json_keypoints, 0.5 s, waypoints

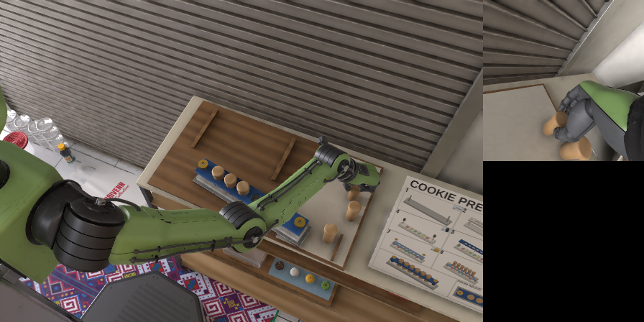R 627 -499 81, 0 0 -100, 64 -77 0, 31, tips 15 22 125, 24 68 126, 6 67 126, -10 40 66. Base. Camera -34 -568 1210, 43 30 -85, 51 -86 -4
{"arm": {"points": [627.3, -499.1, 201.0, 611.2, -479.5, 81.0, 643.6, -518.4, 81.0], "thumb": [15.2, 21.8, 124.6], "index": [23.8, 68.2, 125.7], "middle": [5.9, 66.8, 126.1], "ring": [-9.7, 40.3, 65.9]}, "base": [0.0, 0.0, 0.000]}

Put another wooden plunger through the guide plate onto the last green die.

{"arm": {"points": [623.5, -478.0, 221.8, 612.3, -464.2, 101.8, 634.9, -491.3, 101.8], "thumb": [15.7, 33.1, 122.6], "index": [22.8, 63.7, 124.7], "middle": [5.9, 64.5, 124.0], "ring": [-9.7, 40.3, 61.1]}, "base": [0.4, 0.0, 0.001]}
